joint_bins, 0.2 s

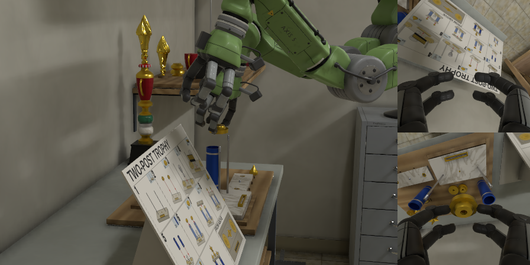R joints -41 14 46 52 120 125 94, 541 116 986, 33 -8 -94, 19 98 -1, 42, tips 18 -29 131, 18 29 131, -18 23 129, -18 -23 129. L joints 33 -4 67 71 127 141 33, 506 467 1092, 35 20 -91, -50 87 0, 33, tips 19 25 131, 18 -25 131, -18 -24 130, -18 24 130. Torso joints 765. Base. Camera 282 1584 1270, 19 -96 -19, -98 -19 0

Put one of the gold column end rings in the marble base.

118 147 111 117 132 118 144 54 128 129 128 128 126 127 128 127 127 128 129 127 128 128 128 128 128 128 128 67 128 128 128 128 128 128 128 128 128 128 128 128 128 128 128 128
